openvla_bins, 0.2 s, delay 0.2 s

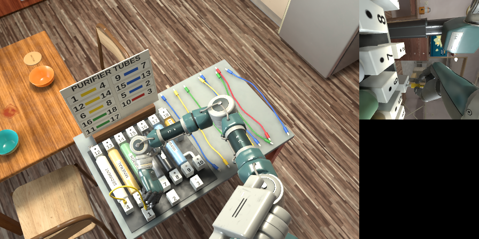R -120 314 1205, -36 91 22, 77 42 -48, 0, tips 14 36 123, 18 57 125, 7 45 63, -10 43 56, -22 42 51. Base. Camera 2092, -1 -50 -87

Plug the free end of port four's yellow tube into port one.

128 130 132 128 128 128 0 128 128 128 128 128 128 128 128 128 128 128 128 128 128 128 128 128 128
